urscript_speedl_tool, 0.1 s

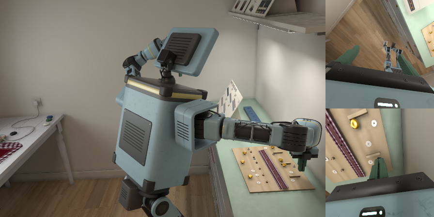R 597 804 1054, -1 100 0, 100 1 -9, 2. L 34 421 1627, 0 100 1, 59 0 -81, 110. Base. Camera 1670, -4 37 93, 100 10 0

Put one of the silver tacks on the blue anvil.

speedl(in_tool([0.085, -0.103, -0.011, 0.03, 0.02, 0.40]), a=5) # right
rq_move(255) # right
speedl(in_tool([0.000, 0.000, 0.000, 0.00, 0.00, 0.00]), a=5) # left
rq_move(0) # left
set_base([0.000, 0.000, 0.00])
